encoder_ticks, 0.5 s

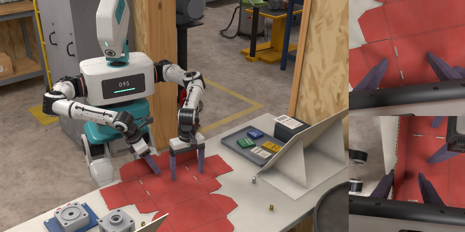R joints 105 20 -105 71 125 -68 -45, 548 -11 859, -1 42 -91, 100 -1 -1, 61. L joints 101 6 -105 42 108 -88 34, 616 104 835, 1 0 -100, 0 -100 0, 105. Torso joints 213. Base. Camera 1782 -432 1812, -81 34 -49, 39 92 -2
3245,2281,854,2860,3466,1274,1535,61,3199,2121,849,2529,3272,1041,2437,105,213,0,0,2048

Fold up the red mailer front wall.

3232,2303,849,2917,3451,1298,1558,21,3188,2119,846,2529,3272,1046,2433,105,212,0,0,2048
